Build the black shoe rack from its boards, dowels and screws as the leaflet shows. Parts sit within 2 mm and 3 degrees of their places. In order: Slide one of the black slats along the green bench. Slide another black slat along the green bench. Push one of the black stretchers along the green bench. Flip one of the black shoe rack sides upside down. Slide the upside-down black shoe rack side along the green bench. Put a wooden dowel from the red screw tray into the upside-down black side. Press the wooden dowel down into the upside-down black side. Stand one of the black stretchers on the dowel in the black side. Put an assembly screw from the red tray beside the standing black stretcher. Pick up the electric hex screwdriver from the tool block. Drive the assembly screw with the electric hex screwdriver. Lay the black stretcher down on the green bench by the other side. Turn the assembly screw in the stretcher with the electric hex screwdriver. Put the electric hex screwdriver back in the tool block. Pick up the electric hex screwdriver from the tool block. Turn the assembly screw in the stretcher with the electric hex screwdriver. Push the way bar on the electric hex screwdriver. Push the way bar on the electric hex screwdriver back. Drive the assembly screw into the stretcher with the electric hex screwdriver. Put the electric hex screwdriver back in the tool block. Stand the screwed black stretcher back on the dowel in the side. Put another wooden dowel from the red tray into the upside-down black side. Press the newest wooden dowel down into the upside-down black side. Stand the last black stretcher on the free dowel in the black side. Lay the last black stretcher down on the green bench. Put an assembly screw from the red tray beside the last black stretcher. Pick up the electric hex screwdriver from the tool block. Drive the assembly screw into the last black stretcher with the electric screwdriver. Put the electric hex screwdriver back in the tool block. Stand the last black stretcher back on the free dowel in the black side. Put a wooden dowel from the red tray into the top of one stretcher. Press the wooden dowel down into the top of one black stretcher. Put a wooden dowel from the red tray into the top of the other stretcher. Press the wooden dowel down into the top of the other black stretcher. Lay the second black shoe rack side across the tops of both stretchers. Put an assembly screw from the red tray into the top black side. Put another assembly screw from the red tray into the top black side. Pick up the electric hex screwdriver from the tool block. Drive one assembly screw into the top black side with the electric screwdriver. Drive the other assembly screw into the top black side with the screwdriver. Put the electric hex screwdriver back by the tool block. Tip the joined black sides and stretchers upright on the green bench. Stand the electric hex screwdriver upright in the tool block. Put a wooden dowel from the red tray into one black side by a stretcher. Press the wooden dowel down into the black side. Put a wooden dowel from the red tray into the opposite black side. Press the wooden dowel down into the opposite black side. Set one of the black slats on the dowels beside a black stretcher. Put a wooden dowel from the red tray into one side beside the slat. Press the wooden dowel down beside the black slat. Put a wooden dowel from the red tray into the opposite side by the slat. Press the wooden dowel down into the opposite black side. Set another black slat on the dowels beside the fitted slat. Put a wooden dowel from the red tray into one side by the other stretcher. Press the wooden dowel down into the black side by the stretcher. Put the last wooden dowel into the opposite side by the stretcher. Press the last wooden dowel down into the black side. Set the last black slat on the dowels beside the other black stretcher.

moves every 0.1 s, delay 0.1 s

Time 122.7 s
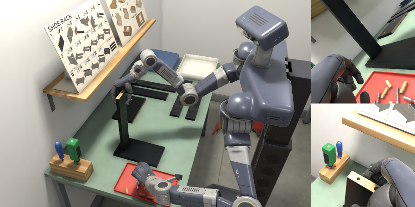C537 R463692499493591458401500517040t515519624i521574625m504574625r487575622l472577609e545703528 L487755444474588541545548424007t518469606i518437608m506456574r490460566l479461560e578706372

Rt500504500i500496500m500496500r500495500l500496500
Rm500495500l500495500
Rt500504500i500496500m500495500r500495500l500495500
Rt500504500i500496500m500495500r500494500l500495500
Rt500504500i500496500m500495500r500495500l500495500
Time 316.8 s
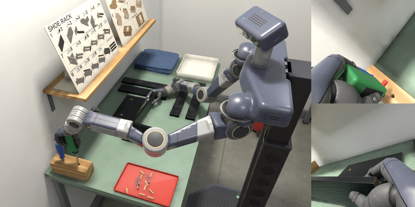C537 R497763588461537416408479533006t528537622i519560624m508558626r488555621l474555609e577727561 L411718459502600495578496438031t531473623i516425625m503429624r487433621l472431609e502675419

Rr500495498l496501500
hold
hold
L502503500
L502509500
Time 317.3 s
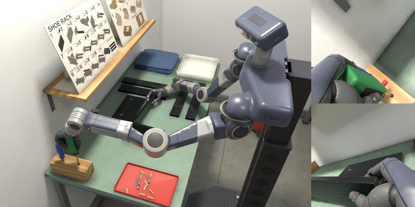C537 R497763588461537416408479533006t528537622i519560624m508558626r487555622l474555609e577727561 L411719459502600495578496438031t531473623i516425625m503429624r487433621l472431609e503676419

L501516500
L501519501
L502518501
L502514501499499501500
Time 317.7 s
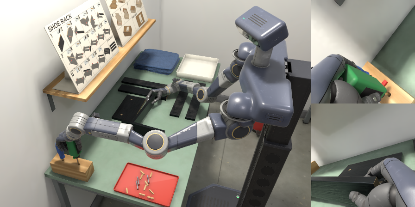C537 R497763588461537416408479533006t528537622i519560624m508558626r487555622l474555609e577727561 L411726459502600495578495438031t530473623i516425625m503429625r487433621l472431609e503679420

L501509500
L501504500
hold
hold
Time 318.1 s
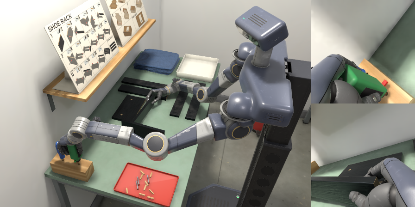C537 R497763588461537416408479533006t528537622i519560624m508558626r487555622l474555609e577727561 L411731459501600494579495438031t530474623i517425625m503429625r487433621l472431609e503681420

hold
L501499500t496476493i502517497m501508498
Lt500501500i500501500m500501500
Lt500501500i500499500m500499500r500498500l500498500
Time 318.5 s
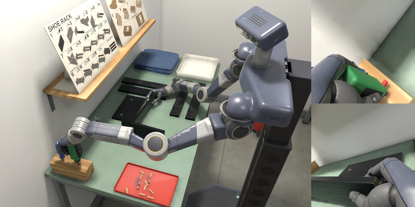C537 R497763588461537416408479533006t528537622i519560624m508558626r487555622l474555609e577727561 L411732459501600494579495439032t531474623i517425625m503429625r487433621l472431609e503682420

Lt499502500i499497500m500497500r500497500l500497500
Lt499502500i499496500m500496500r500495500l500495500
Lt495510500i500492500m500492500r500490500l500489500
Lt490519500i502485499m501485500r500485500l500483500
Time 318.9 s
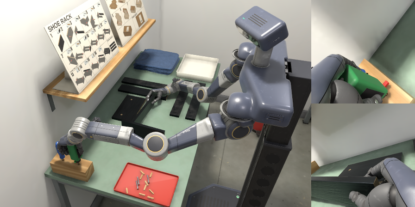C537 R497763588461537416408479533006t528537622i519560624m508558626r487555622l474555609e577727561 L411732459501600494579496438038t531478624i516422626m503426625r487430621l472428609e503682420

L502500500t489515501i503488500m501488500r500485500l501487500
Lt490508501i504495500m501493500
Li502502500l501498499
Lt496500500i502504500
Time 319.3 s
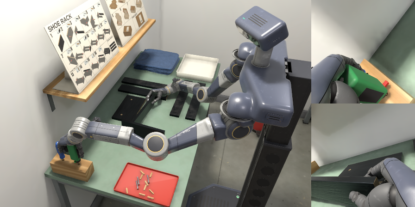C537 R497763588461537416408479533006t528537622i519560624m508558626r487555622l474555609e577727561 L411731459501600494579496438069t519494624i519409625m504413625r487414621l472412609e503682420

hold
hold
Lt499500500
L502497500
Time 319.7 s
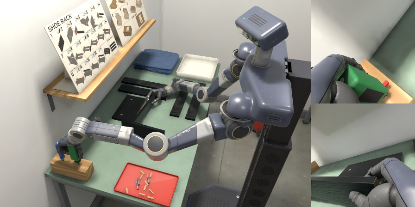C537 R497763588461537416408479533006t528537622i519560624m508558626r487555622l474555609e577727561 L411732459501600494579496439067t516494625i521412625m504412625r487413621l473411609e503682420

L502492501
L501483501
L501473502
L501465502
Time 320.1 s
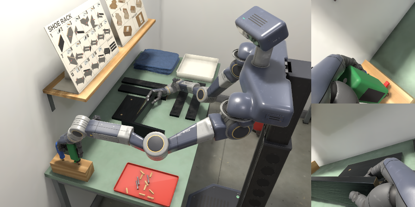C537 R497763588461537416408479533006t528537622i519560624m508558626r487555622l474555609e577727561 L411728459501600494579496439067t515494625i521412625m504412625r487413621l473411609e503680420

L501461502
L501465503
L501474502
L501485501
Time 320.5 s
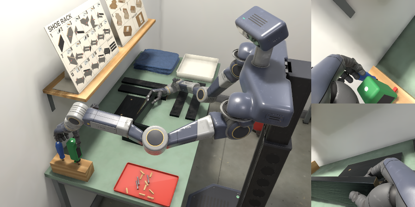C537 R497763588461537416408479533006t528537622i519560624m508558626r487555622l474555609e577727561 L411713460501600494579496439067t515494625i521412625m504412625r487413621l473411609e502673420

hold
hold
hold
R501498499t494537479i501479491m497483492l495500500 L505499499e500499496
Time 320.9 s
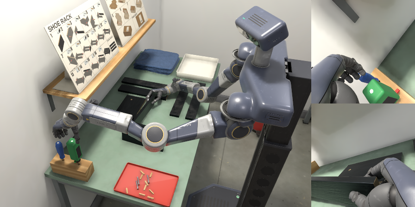C537 R497763588461537416408479533006t528537622i519560624m508558626r487555622l474555609e577727561 L411709460501600494579496439067t515494625i521412625m504412625r487413621l473411609e502671421

R500493498t493530485i501483493m497485493r501497499 L509499497e502502489
R499484497500500498500t492523490i501486495m497488494l496500500 L514499494e504507483
R499475496501500498500t491519493i500489496m499490496r501498499l502501500 L520499493e506510478
R499469493501500498500t492517494i500490497m499491497r500498500 L525500491e509510473
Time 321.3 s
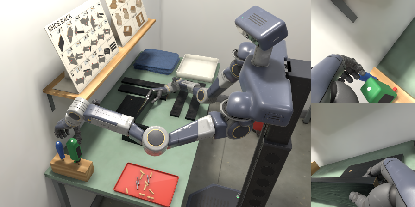C537 R496760587461538416408480533007t527536623i520560624m505558626r488555622l469555609e577728559 L414709460501600494579495438067t515494625i521412625m504412625r487413621l473411609e503672416

R497464491501500498500t493515495i500491497m500493497r500499500l503500500 L528500490
R496463490502500497500t494515495i500493497 L530502490501500499500
R496464489502499497500t495514495i500493498m501494498 L529504490
R495465487501499498500t496514495i500494498m501495498 L528507491501499499500
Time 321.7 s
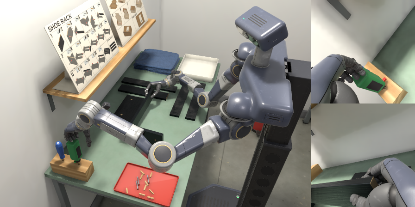C537 R495745584463542417407482533009t524534624i521560624m503557626r488555622l473556609e578731553 L425710455501600494579496439067t515494625i521412625m504412625r487413621l473411609e509678402

R494466486501500498500t497514495 L527510491501498500500
R494467485501500498500 L527511491500498500500e517512480
R493467483501499498500t499514495i500495498 L527512492500498500500e517512482
R493468482501499498500 L526512492501498500500e517513484
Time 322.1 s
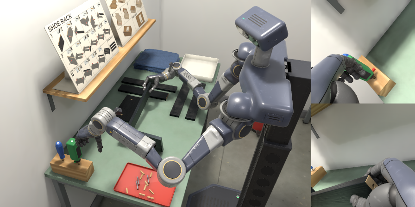C537 R492731578465546418406485532010t522533624i521560624m504557626r488555622l473555609e577731550 L437714451501600495580496440067t515494625i521412625m504412625r487413621l473411609e516684392

R492469481501500498500t500514495 L526513492501498499500
R491470480501500498500t501515495 L527512492501497500500
R491471478501500498500 L527512492501497500500
R492473477501500497500 L527512491501498500500
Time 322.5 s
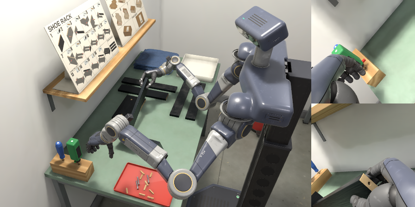C537 R488717569467549419406487531010t522533624i521559624m504557626r488555622l473555609e574730549 L448720448501600497583498444067t515494625i521412625m504412625r487413621l473411609e525691385

R491474476501499497500 L526512491501498500500
R490475475501499497500 L526512492501498500500e522512490
R489477474501500497500 L527512493500498500500
R489478474501500497500 L527512492500498500500
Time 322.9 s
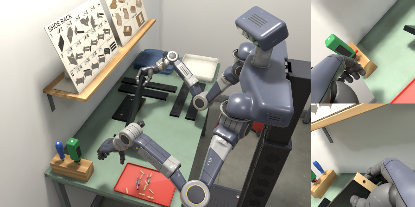C537 R483706558470553420405491530010t522532624i521559624m504557626r488555622l473555609e569727547 L459725444500600499584499446067t515494625i521412625m504412625r487413621l473411609e536698380

R489479473501500497500 L526512492501498500500
R489481472501500497500 L526512492501498500500
R490484473i499497499m500496499r500499500 L525512492500498499500
R492487478500500498500 L520509494500498499500e520508496
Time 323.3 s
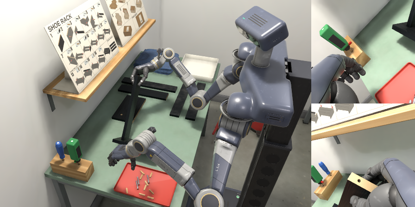C537 R478698546473556422405494529011t522532624i521559624m504557626r488556622l473555609e564724545 L471731440500600500586500449067t515494625i521412625m504412625r487413621l473411609e548705377

R494490485 L515506497501498500500e515505497
R498494493 L509503499
hold
R502499501
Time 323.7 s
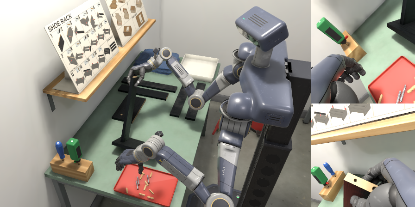C537 R475694538474557422404496529011t522532624i520559624m504557626r487556623l473555609e561722543 L477734438500600501588500452067t515494625i521412625m504412625r487413621l473411609e555708376

hold
R502499501500500499500
hold
R500499499t504528487i500492497m501492496r500497499l500499500
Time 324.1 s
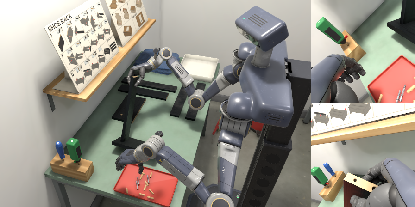C537 R475694538474557422404496529011t522532624i520559624m504558626r487557623l473555609e561722543 L477734438500600501587500452067t515494625i521412625m504412625r487413621l473411609e555708376

R499498495501500499500t506543475i500483493m501487494r500494498
R497496488504499498500t507549467i500479490m501485492r501493497l500498499
R494495480507497497500i500478490m501484493r501493497
R492495473510496495500i500477490
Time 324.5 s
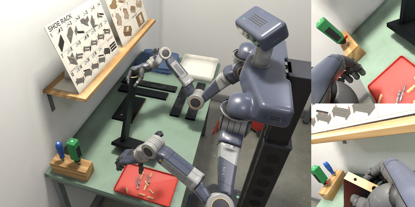C537 R474693535475560424404496528008t524535624i520559624m504557626r487556623l473554609e560721543 L477734438500600501587500452067t515494625i521412625m504412625r487413621l473411609e555708376

R490495467512496494500r500496499
R490496463512496494500i502478490r500498500
R490498462513496494500
R491500462513496494500
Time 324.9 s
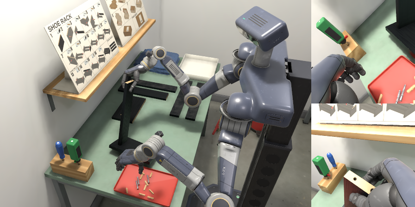C537 R469691522483574435402497522007t526535623i519559624m506557626r487553622l473553608e553715540 L477734438500600501587500452067t515494625i521412625m504412625r487413621l473411609e555708376

R491502462513497494500r500501500
R491503465512498495500
R493504471509498496500
R496504480506498497500t502545469r501494497
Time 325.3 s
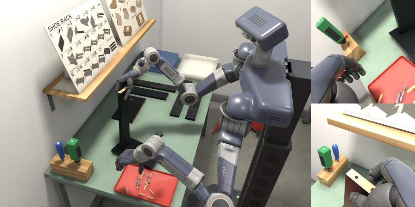C537 R464692506491587452402499517006t527537623i517559624m505556626r487553622l473553608e547706535 L477734438500600501587500452067t515494625i521412625m504412625r487413621l473411609e555708376

R498503488503499497500
R500501494501500498500t499542471m500488494r501494497
hold
Rt496541472
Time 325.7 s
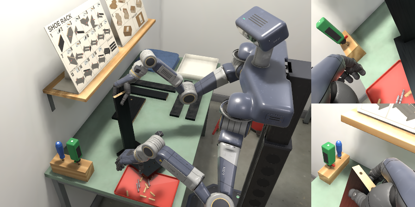C537 R463693501494591459401500516001t532540621i516559624m505553625r488547619l473553608e544703532 L477734438500600501587500451067t515494625i521412625m504412625r487413621l473411609e555708376

hold
L501499500
hold
hold
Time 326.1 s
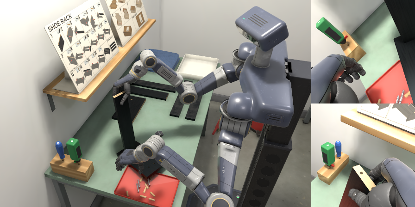C537 R463693501493591459401500516001t531540621i516559624m505553625r488546618l473553608e544703532 L477734438500600501587500451067t515494625i521412625m504412625r487413621l473411609e555708376

Rt495541472i504476489m500489495r500501501
hold
hold
Rt494540473i503474488r500501501
